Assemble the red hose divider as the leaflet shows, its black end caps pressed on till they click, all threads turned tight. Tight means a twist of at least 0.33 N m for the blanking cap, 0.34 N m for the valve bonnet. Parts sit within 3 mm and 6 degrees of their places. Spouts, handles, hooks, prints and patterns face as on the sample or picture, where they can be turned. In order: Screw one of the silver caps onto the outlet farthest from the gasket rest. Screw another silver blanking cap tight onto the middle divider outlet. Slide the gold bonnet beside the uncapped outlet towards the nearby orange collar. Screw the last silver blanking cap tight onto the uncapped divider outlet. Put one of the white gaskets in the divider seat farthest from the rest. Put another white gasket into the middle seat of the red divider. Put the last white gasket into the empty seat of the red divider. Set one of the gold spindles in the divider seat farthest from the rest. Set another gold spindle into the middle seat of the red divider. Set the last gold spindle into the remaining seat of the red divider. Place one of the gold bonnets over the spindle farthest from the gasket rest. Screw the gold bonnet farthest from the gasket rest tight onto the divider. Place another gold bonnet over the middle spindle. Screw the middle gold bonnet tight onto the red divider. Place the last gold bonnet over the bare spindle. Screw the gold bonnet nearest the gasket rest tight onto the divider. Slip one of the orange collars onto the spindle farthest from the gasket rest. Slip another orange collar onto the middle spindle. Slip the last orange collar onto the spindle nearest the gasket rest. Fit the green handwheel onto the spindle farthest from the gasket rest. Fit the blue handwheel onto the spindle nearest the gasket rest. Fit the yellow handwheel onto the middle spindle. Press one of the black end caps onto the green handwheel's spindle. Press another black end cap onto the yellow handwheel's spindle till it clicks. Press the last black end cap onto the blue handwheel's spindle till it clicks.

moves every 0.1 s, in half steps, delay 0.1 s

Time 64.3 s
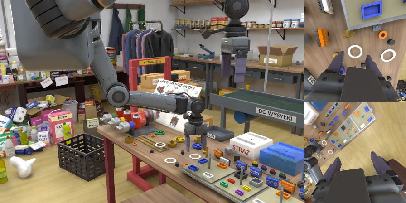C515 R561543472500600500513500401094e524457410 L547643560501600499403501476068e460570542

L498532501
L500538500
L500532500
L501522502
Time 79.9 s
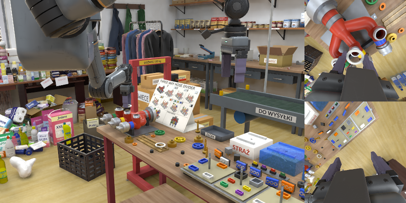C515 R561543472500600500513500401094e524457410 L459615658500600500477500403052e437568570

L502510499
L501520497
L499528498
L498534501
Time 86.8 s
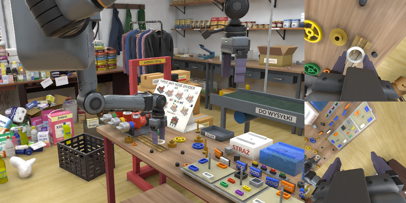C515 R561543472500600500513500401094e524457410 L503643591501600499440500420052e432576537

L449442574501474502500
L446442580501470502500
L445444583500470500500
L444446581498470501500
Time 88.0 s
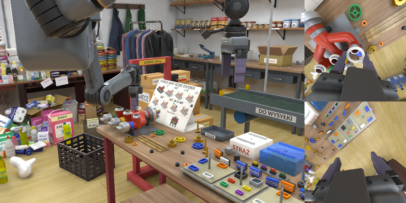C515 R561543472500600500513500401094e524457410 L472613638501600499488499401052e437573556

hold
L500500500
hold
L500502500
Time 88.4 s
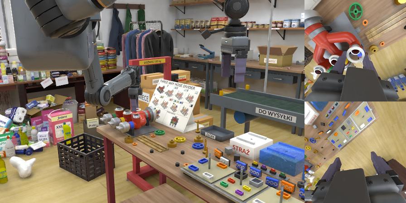C515 R561543472500600500513500401094e524457410 L472615638500600499487499401052e437573556

L500510500
L500518500
L500528500
L500534500
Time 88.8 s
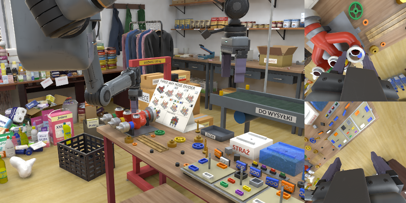C515 R561543472500600500513500401094e524457410 L472618638500600499487499401052e437573555

L502532499
L502528499
L500522500
L500516500
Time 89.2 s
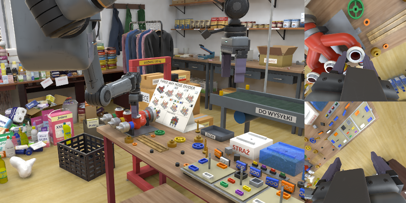C515 R561543472500600500513500401094e524457410 L472625638500600499487499401052e437573555

L500508500
hold
hold
L499502498500500500511
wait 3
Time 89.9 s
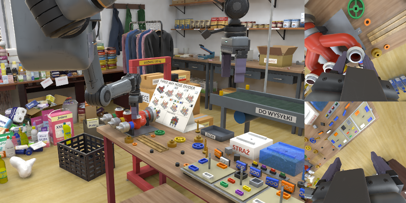C515 R561543472500600500513500401094e524457410 L472626638501600500487500401052e437573554

hold
hold
L500492500
L502480499
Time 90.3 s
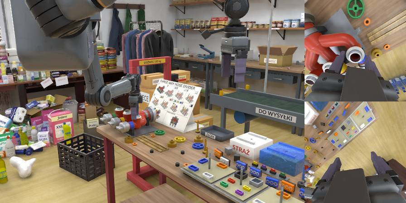C515 R561543472500600500513500401094e524457410 L472627638500600500487500401063e437573554

L515470490
L539462474
L562470454500506500500
L581486438500520500500
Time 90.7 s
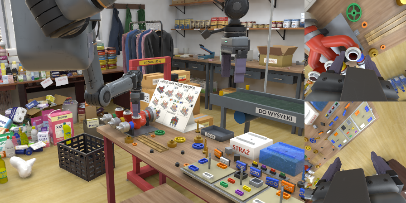C515 R561543472500600500513500401094e524457410 L476620635501600500487500401063e437573554

L593498430500530500465
L598502427500532500500
L597504430500534500500
L597504430500536500500
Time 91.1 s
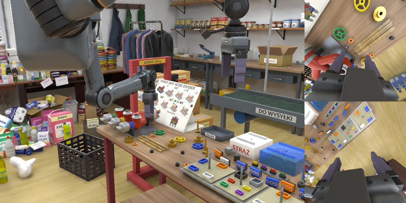C515 R561543472500600500513500401094e524457410 L495619620500600500468500405063e439574550

L596504428499536498500
L596504428499534498500
L596504428500534500500
L597504430500534500500
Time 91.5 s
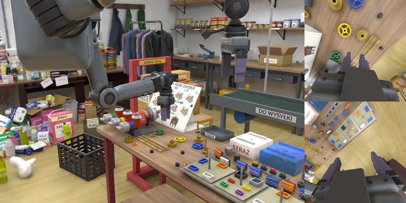C515 R561543472500600500513500401094e524457410 L517620604500600500444500417028e446573549

L597504430497534499500
L596504428497534499500
L596502428499534498500
L594504429499534498500
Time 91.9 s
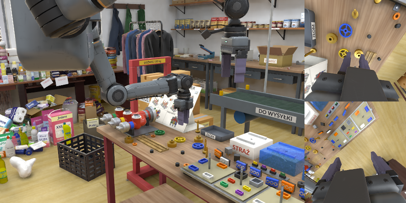C515 R561543472500600500513500401094e524457410 L539621588499600500424499435028e457570549

L586512435500528500500
L575520443500514500500
L552526461499504498500
L524528481
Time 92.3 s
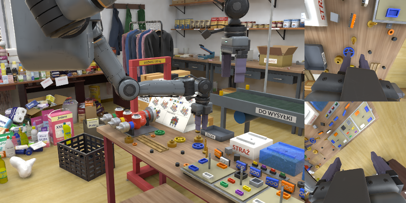C515 R561543472500600500513500401094e524457410 L558624574499600500413499451028e471563549

L506522495
hold
hold
hold
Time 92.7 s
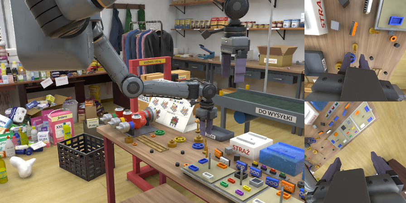C515 R561543472500600500513500401094e524457410 L561628571500600500412500452028e474562549

hold
L500510500
L500522500e504498494
L500538500
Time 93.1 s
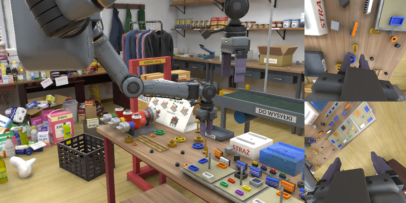C515 R561543472500600500513500401094e524457410 L561630571500600499412500452028e474562549

L501548497
L501550502
L500544500
L500534500
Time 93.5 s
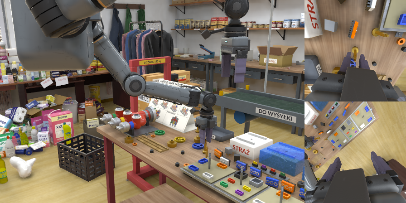C515 R561543472500600500513500401094e524457410 L561640571500600499412499452028e477560549

L500522500
L500510500
hold
hold
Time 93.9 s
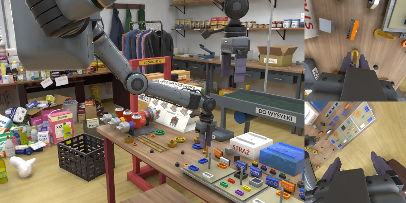C515 R561543472500600500513500401094e524457410 L561644571500600500412500452028e479558549

L500500500500500500472
hold
hold
hold
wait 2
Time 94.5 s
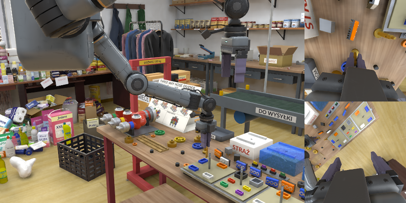C515 R561543472500600500513500401094e524457410 L561644571500600500412500452010e479558549

hold
hold
L500488500
L497474504
L482456518
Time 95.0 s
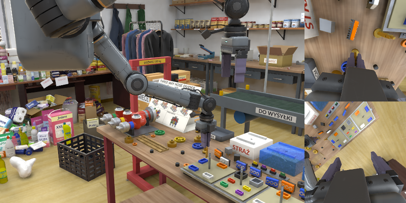C515 R561543472500600500513500401094e524457410 L561643571500600500412500452010e478559549

L463444534500498500500
L438450555500492500500
L422460572500482500500
L413470581501470502500
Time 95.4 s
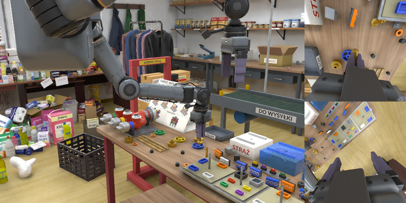C515 R561543472500600500513500401094e524457410 L553632578501600500414500449010e468565549

L414474580501460502500
L414474580500454500500
L414474578500454500500
L414474578501454502500
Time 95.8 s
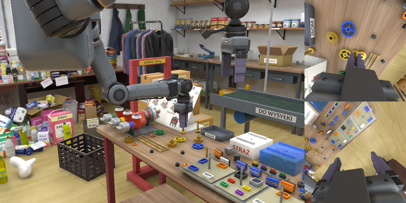C515 R561543472500600500513500401094e524457410 L534626596501600500432500427010e455570550

L414474580501454502500
L413474581500454500500
L414474578500454500500
L414474578501454502500
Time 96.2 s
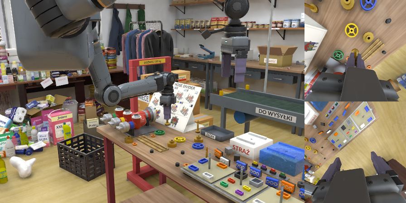C515 R561543472500600500513500401094e524457410 L514620614501600500462500408010e447572553

L414474580501454502500
L414474580500456500500
L413474581500456500500
L413474581500454500500
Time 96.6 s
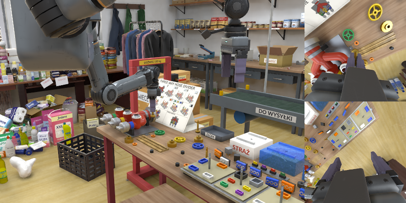C515 R561543472500600500513500401094e524457410 L495614631501600500496500400010e443572558

L414474578500454500500
L414474578501454502500
L414474578501454502500
L414472580500456500500
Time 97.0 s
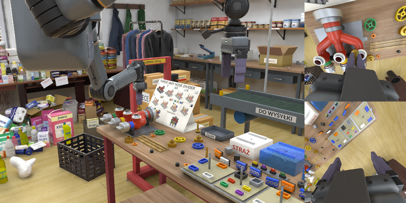C515 R561543472500600500513500401094e524457410 L475609649501600500532500405010e440569568

L414474580500456500500
L414476580500462500500
L415482575500470500500
L429502564501482502500
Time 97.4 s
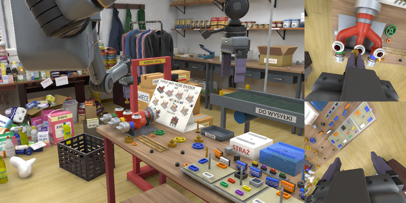C515 R561543472500600500513500401094e524457410 L456603667501600500561499421010e437563581

L446526549
L470534526
L493530508
L503518501
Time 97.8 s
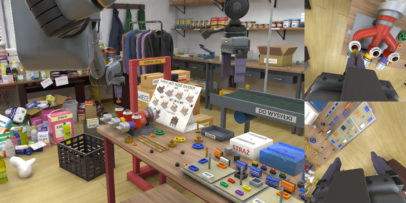C515 R561543472500600500513500401094e524457410 L443607678501600500567499426010e435557589

L502506499
hold
hold
L500508500
